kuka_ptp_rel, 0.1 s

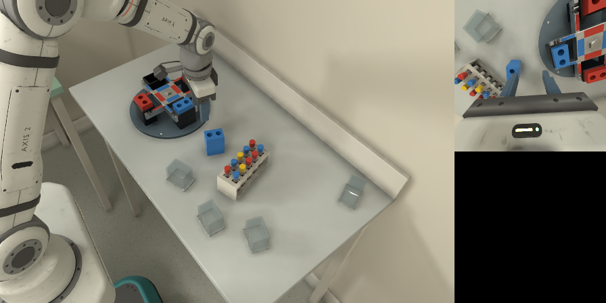R joints -21 27 106 0 46 30, 539 187 123, 0 1 -100, 15 99 1, 51. Torso joints 515. Base. Camera 230 -432 818, 33 52 -79, 85 -53 1

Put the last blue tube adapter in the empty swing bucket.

PTP_REL {A1 1.60, A2 0.36, A3 0.53, A4 0.19, A5 -0.91, A6 0.65}
